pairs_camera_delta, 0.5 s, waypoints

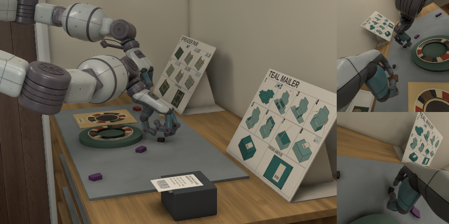R -29 83 1903, 2 96 26, 93 7 -36, 14, tips 24 34 133, 26 82 135, 9 55 92. L -104 -73 2128, 1 96 28, -70 -19 69, 7, tips 25 -37 133, 27 -74 136, 9 -55 81. Base. Camera 1506, -2 -96 -27

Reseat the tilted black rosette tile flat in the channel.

R: position x=+2 y=+9 z=+5 rotation rx=+0.2 ry=-1.4 rz=-0.8 grip=+1 thumb thumb_x=-1 thumb_y=-1 thumb_z=+1 index index_x=+0 index_y=+0 index_z=+0 middle middle_x=+0 middle_y=+0 middle_z=+0 | L: position x=+0 y=+0 z=+0 grip=-7 thumb thumb_x=+0 thumb_y=-3 thumb_z=-1 index index_x=+0 index_y=+3 index_z=-2 middle middle_x=+0 middle_y=+0 middle_z=+0 | base forward=+0 left=+0 turn_left=+0.0
